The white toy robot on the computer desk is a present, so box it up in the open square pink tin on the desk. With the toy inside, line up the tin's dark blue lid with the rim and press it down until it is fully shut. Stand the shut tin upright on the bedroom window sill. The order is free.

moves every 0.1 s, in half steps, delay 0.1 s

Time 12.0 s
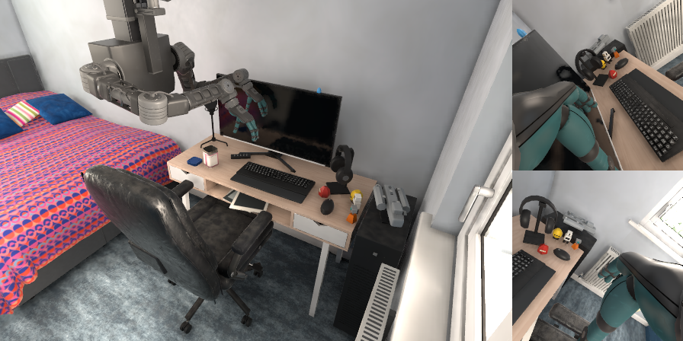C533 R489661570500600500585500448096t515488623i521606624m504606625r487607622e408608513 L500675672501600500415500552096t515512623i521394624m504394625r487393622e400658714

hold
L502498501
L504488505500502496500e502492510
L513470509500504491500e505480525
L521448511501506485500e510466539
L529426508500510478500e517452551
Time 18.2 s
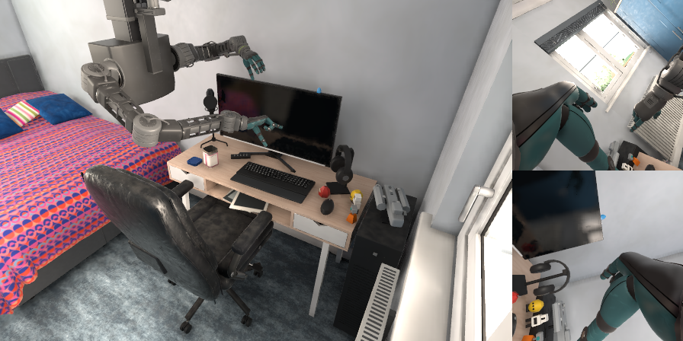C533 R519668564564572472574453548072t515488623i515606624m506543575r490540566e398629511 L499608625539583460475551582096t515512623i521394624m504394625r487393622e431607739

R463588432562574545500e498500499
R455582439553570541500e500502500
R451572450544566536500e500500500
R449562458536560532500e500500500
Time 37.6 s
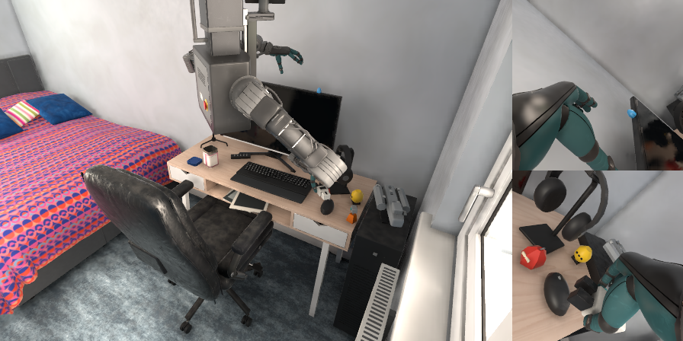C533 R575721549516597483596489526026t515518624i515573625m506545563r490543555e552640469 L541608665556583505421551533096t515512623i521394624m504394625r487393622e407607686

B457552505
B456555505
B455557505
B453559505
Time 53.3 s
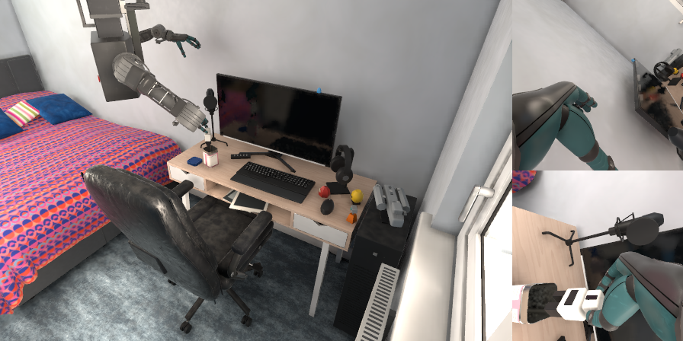C533 R428699661561579501503497600016t514525624i515568625m506545563r490543555e432634556 L399608752555583510418551526096t515512623i521394624m504394625r487393622e267607760

hold
R500500500500500500500
hold
hold
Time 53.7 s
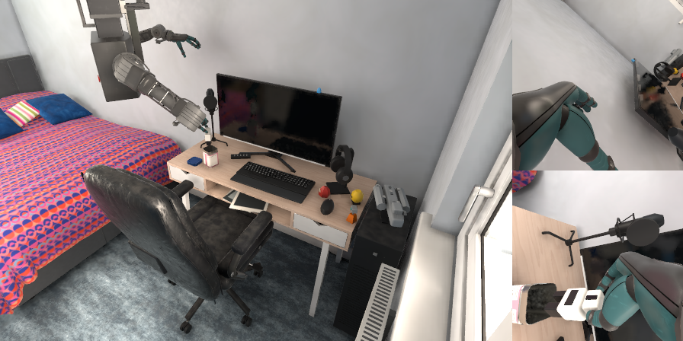C533 R428699661561579501502497600016t514525624i515568625m506545563r490543555e432634555 L399608752555583510418551526096t515512623i521394624m504394625r487393622e267607760

hold
R506506501501500507500
R511514501501500516500
R517518502501500521500
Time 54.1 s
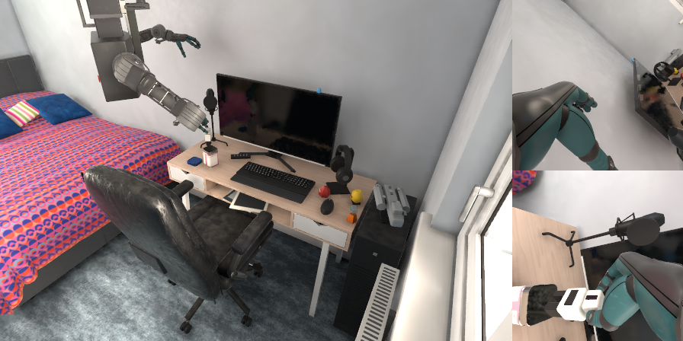C533 R429701661557582502502496600016t514525624i515568625m506545563r490543555e432633555 L399608752555583510418551526096t515512623i521394624m504394625r487393622e267607760

R514524503501500521500
R511544501500500513500
R504566500501500507500
R500578500e488530514
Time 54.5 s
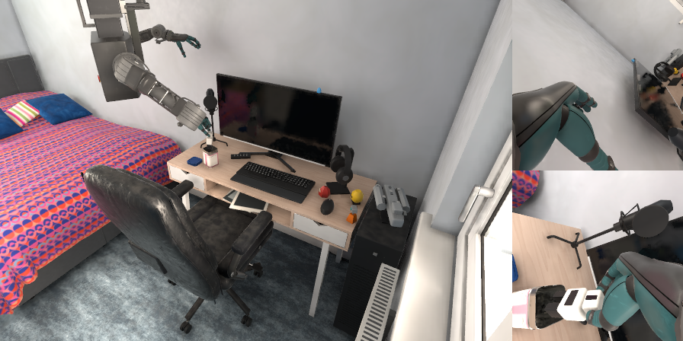C533 R431710661549587502503497600016t514525624i515568625m506545563r490543555e431634555 L399608752555583510418551526096t515512623i521394624m504394625r487393622e267607760

R499578502
R501570503500500500500
R498562499
R500550500
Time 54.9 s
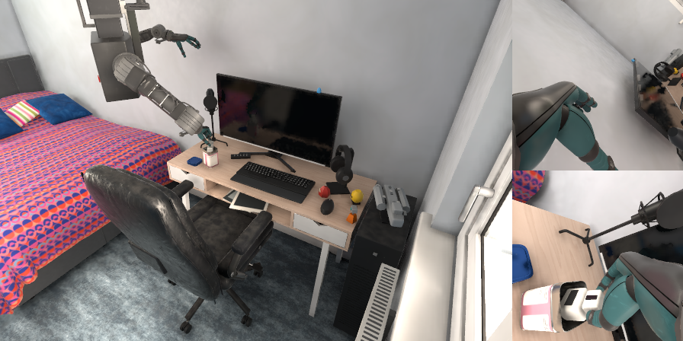C533 R431723662548588502503496600016t514525624i515568625m506545563r490543555e429639557 L399608752555583510418551526096t515512623i521394624m504394625r487393622e267607760

R500538500
R500522500
hold
hold
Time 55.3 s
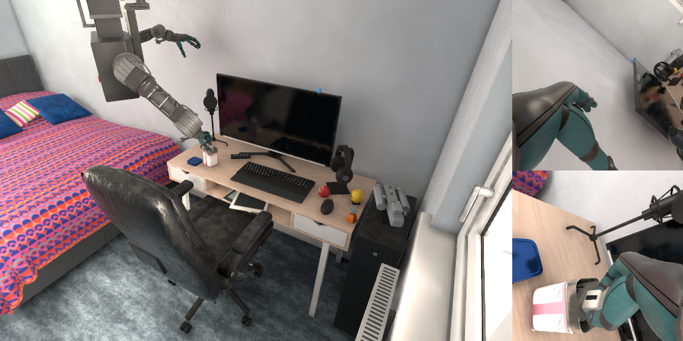C533 R431730661548588502503496600016t514525624i515568625m506545563r490543555e427643559 L399608752555583510418551526096t515512623i521394624m504394625r487393622e267607760

hold
R499502502
R502506501
R502508501
R500510500
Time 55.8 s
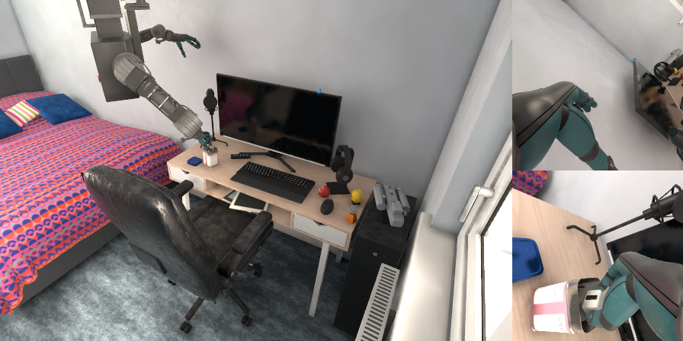C533 R431731661548588502503497600016t514525624i515568625m506545563r490543555e427644559 L399608752555583510418551526096t515512623i521394624m504394625r487393622e267607760

R499510502
R499510502
R500508500
R500510500
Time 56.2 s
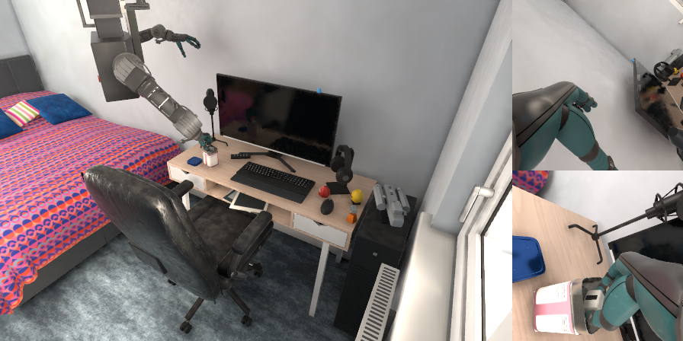C533 R431733662548588502503496600016t514525624i515568625m506545563r490543555e426645560 L399608752555583510418551526096t515512623i521394624m504394625r487393622e267607760

R500510500
R500510500
R500510500e501500507
R500500500
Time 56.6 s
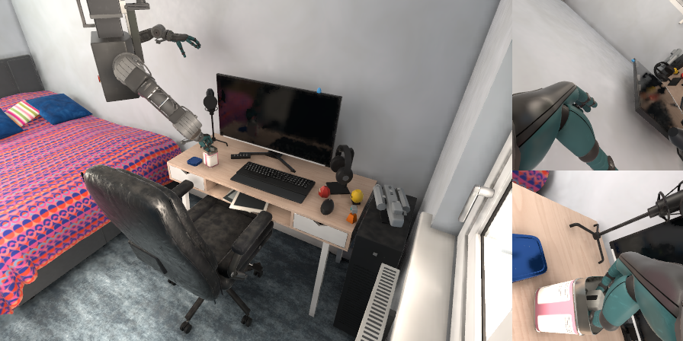C533 R431734662548588502503496600016t513525624i515568625m506545563r490543555e426646561 L399608752555583510418551526096t515512623i521394624m504394625r487393622e267607760

R498498499
hold
hold
hold
hold
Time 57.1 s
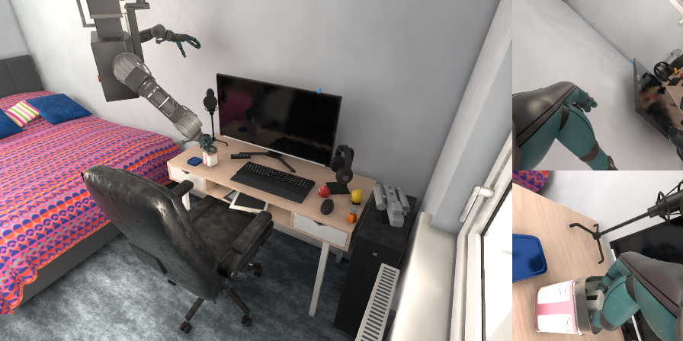C533 R431734662548588502503496600016t513525624i515568625m506545563r490543555e426645561 L399608752555583510418551526096t515512623i521394624m504394625r487393622e267607760

Rt503523493i504476492
Rt502511497i502488497
Rt500499500i500501500
Rt500498500i500502500
Rt500496500i500504500
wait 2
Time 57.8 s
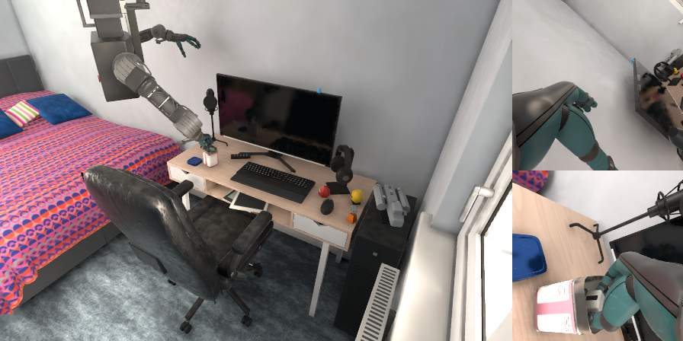C533 R431734662548588502503496600019t512523624i514570625m506545563r490543555e426645561 L399608752555583510418551526096t515512623i521394624m504394625r487393622e267607760

Ri500503500
Rt501496500i500504500
hold
Rt501495500i500504500
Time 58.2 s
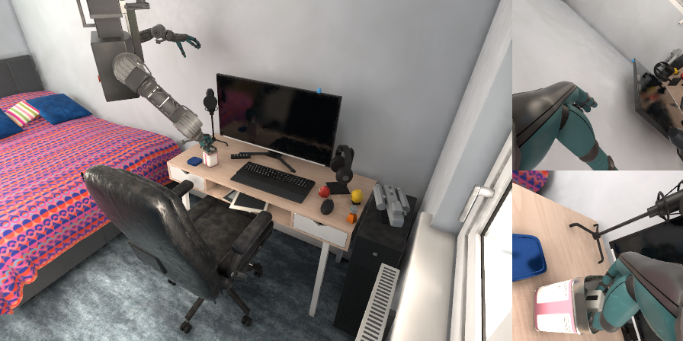C533 R431734662548588502503496600020t512523623i514570625m506545563r490543555e426645561 L399608752555583510418551526096t515512623i521394624m504394625r487393622e267607760

Ri500505500
Ri500505501
Rt502495501i500506501
R496498498t502494501
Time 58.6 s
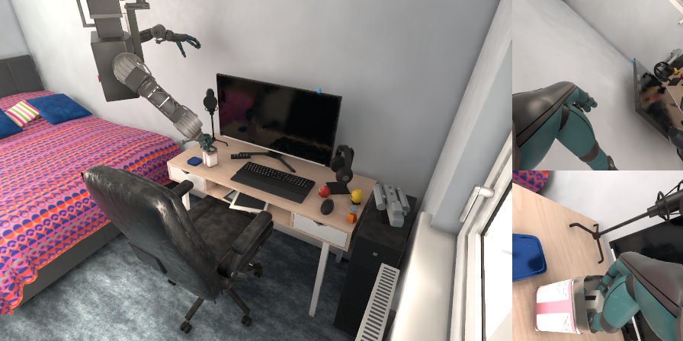C533 R431734662548588502503496600020t512522623i515571625m506545563r490543555e426645561 L399608752555583510418551526096t515512623i521394624m504394625r487393622e267607760

R496478498
R497454501i500506500
R496434503501502503500t501497500i500501500
R491432504502506505500t500501500i500497500m500499502r500499502
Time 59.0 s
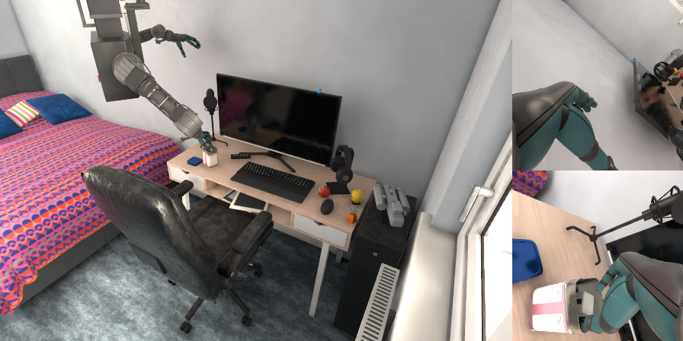C533 R431728662548588502503496600028t514517624i515576625m506545563r490543555e427643559 L399608752555583510418551526096t515512623i521394624m504394625r487393622e267607760

R475454505503514513500t500503500m500499506r500499505
R461480510503520520500m500498507r500499506
R453500512505524525500m500499507r500499505
R453504512505524525500t500501500m500500505r500499505
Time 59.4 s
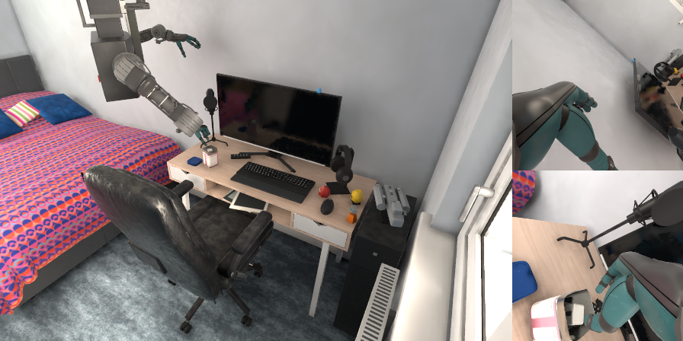C533 R424720663536593499516495599023t514520624i515573625m506543570r490541561e427643558 L399608752555583510418551526096t515512623i521394624m504394625r487393622e267607760

R452506511505524525500t501501500m500500502r500499504
R452504511505526525500m500501502
R452506511505526525500r500500502
R454506510505524525500
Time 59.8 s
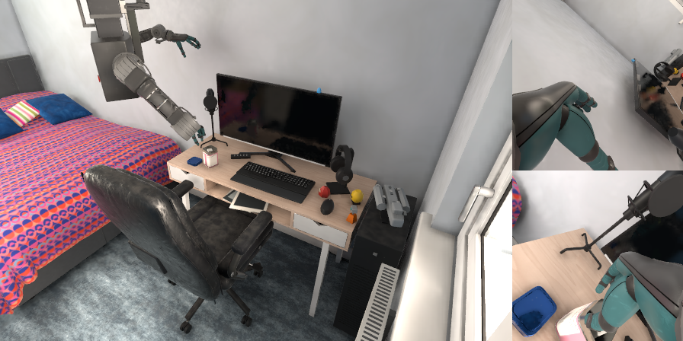C533 R413722666519598498535496594023t515520624i515573625m506543573r490540565e423648560 L399608752555583510418551526096t515512623i521394624m504394625r487393622e267607760

R454506510505522525500m500500501e484522510
R460504509504522522500e487520509
R467504508504518518500e487516507
R475504505503512513500
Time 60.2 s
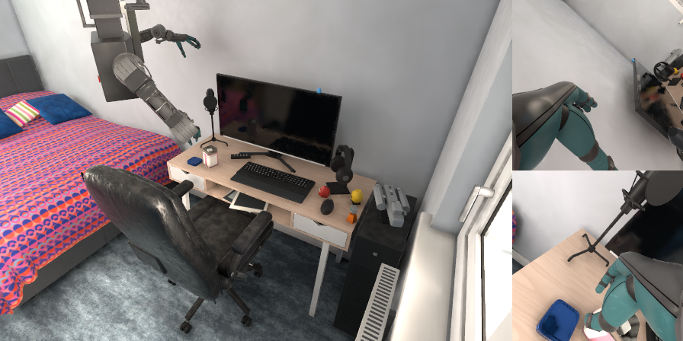C533 R404723667503600499549499587023t515520624i515573625m506543574r490540566e420652562 L399608752555583510418551526096t515512623i521394624m504394625r487393622e267607760

R487502503502506505500
hold
hold
R500500500
hold
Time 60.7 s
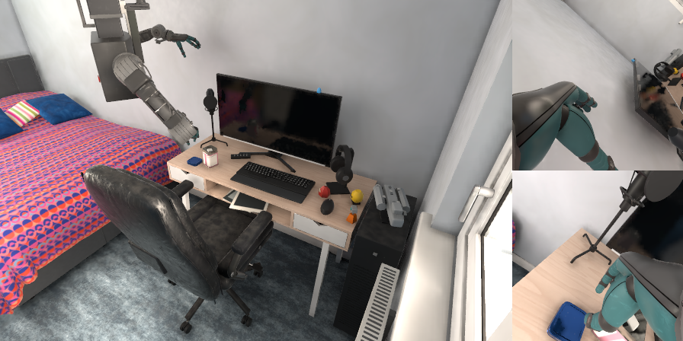C533 R402723668500600500551500586023t515520624i515573625m506543574r490540566e419653562 L399608752555583510418551526096t515512623i521394624m504394625r487393622e267607760

Rt500496501i501505501m500500504r500499501
Rt500487502i502515502m499504521r500498513
Rt500476500i501525500m497525542r499507537
Rt500474498i505523498m498549543r497544553
Rt500480497i505516497m499557527r498561540
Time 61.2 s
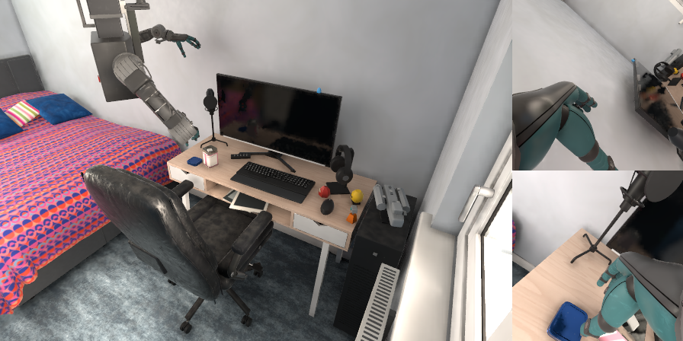C533 R402723668500600500551500586068t515498625i517597626m504566617r489549607e419653562 L399608752555583510418551526096t515512623i521394624m504394625r487393622e267607760

Ri504509498m500533510r499551516
Rm500518501r500524500
Rr500513498
hold
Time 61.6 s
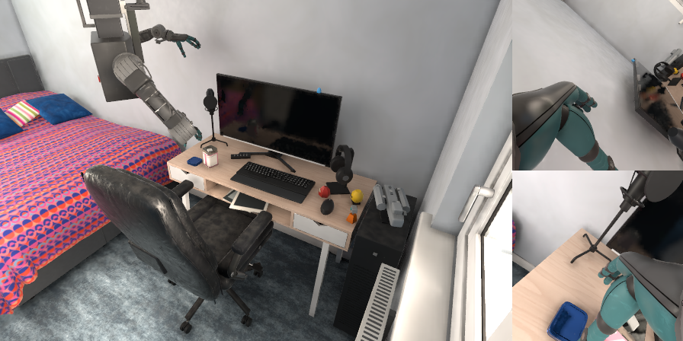C533 R402723668500600500551500586096t515488623i521606624m504605626r488602622e419653562 L399608752555583510418551526096t515512623i521394624m504394625r487393622e267607760

R500502500
R498522499
R496548498499502502500
R496570498
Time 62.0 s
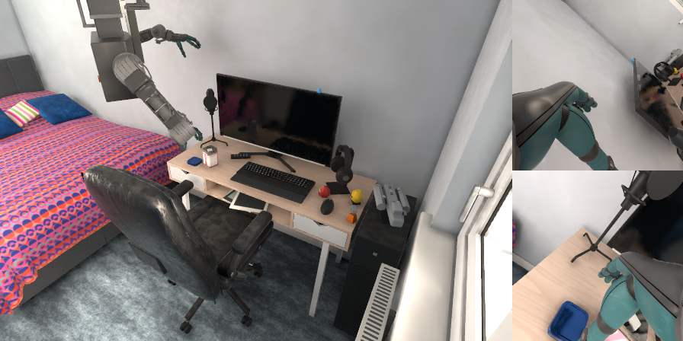C533 R402728667500600500551501586096t515487623i521606624m504606626r488607622e417655563 L399608752555583510418551526096t515512623i521394624m504394625r487393622e267607760

R499580502502502501500
R499584502e478522518
R498584499e478520520
R500574500e479520519
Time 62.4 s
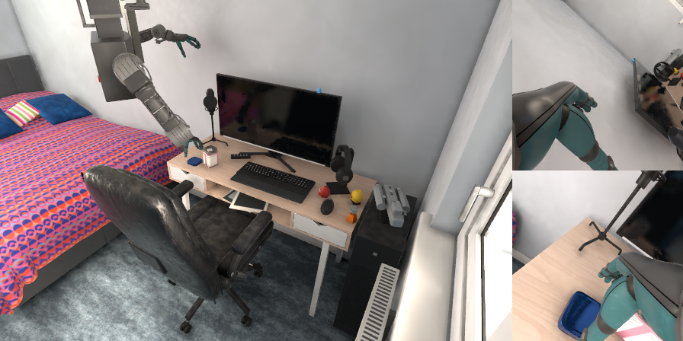C533 R402744668499600500552500585096t515487623i521606624m504606626r488607622e413659566 L399608752555583510418551526096t515512623i521394624m504394625r487393622e267607760

R500564500e478520516
R500548500e484516514
R502536501e487510512
R500522500
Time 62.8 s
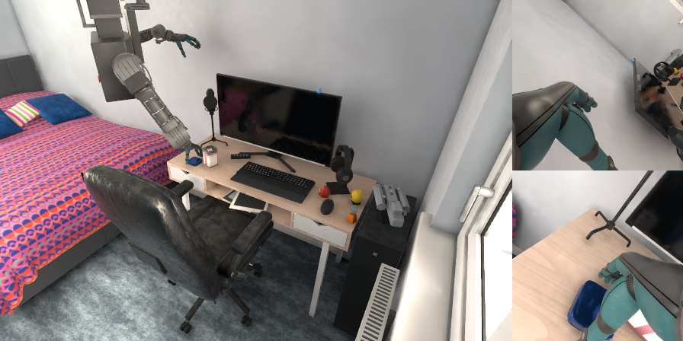C533 R402755668499600500552500586096t515487623i521606624m504606626r488607622e409663569 L399608752555583510418551526096t515512623i521394624m504394625r487393622e267607760

hold
hold
hold
Rt500510502i500495502m500496500r500495500
hold
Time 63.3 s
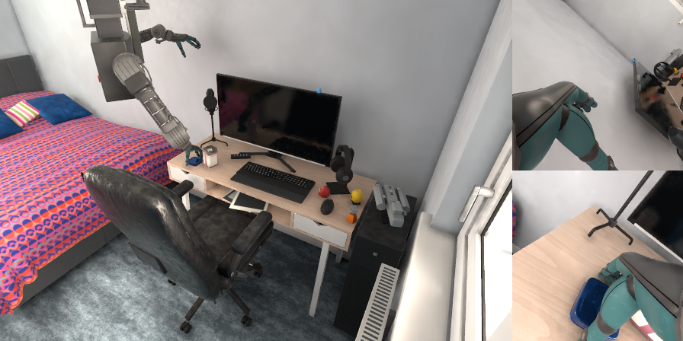C533 R401756668499600500552500586096t515488623i521606624m504606626r488607622e409663569 L399608752555583510418551526096t515512623i521394624m504394625r487393622e267607760

Rt500508501m500496500r500496500
Rt500504500i500496500m500496500r500496500
Rt500503500i500496500m500496500r500496500
Rt500504500i500496500m500496500r500496500
